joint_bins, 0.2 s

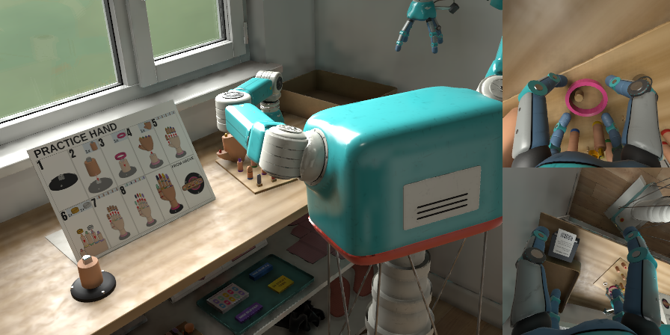R joints 129 78 -92 92 -58 105 132, 438 -324 328, 0 0 -100, 0 100 0, 126, tips 0 -73 123, 72 0 123, 0 72 123, -72 0 123. L joints 91 25 -75 53 -91 87 -15, 597 99 24, 0 1 -100, 48 -88 -1, 75, tips 0 44 123, 44 0 123, 0 -44 123, -44 0 123. Torso joints 298. Base. Camera -936 692 797, 84 -28 -46, -35 -93 -7

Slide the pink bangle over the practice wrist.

128 128 128 128 128 128 128 255 128 128 128 128 128 128 128 128 128 128 128 128 127 128 127 128 127 127 128 153 128 128 128 128 128 128 128 128 128 128 128 128 128 128 128 128
